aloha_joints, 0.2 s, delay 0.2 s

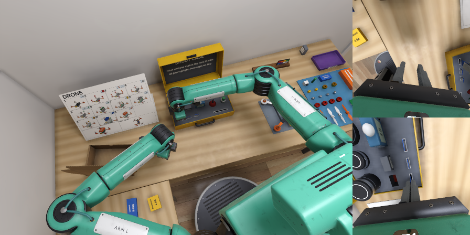R joints 79 7 -90 78 -101 86 -4, 609 60 95, 1 -1 -100, -97 26 -1, 1. L joints 102 48 -112 124 -91 74 -60, 463 197 152, 0 0 -100, 70 -71 0, 32. Torso joints 653. Base. Camera 189 226 1097, 39 -14 -91, -49 -87 -8
[1.774, 0.840, -1.960, 2.173, -1.595, 1.297, -1.050, 0.29, 1.376, 0.129, -1.575, 1.355, -1.764, 1.502, -0.074, 0.01, 0.653, 0.000, 0.000, 0.000]

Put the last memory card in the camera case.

[1.774, 0.841, -1.961, 2.173, -1.595, 1.297, -1.050, 0.29, 1.371, 0.130, -1.578, 1.355, -1.770, 1.495, -0.075, 0.00, 0.653, 0.000, 0.000, 0.000]
